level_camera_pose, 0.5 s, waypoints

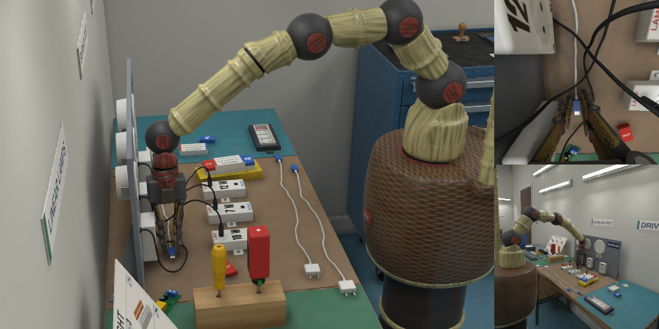R -193 955 1417, 3 99 -14, 98 0 20, 16. Base. Camera 982, 0 46 89, 100 0 0
R452739604503599486598500520016 B500500500

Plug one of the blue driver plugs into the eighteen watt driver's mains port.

R464716594483599500591516538000 B500501500
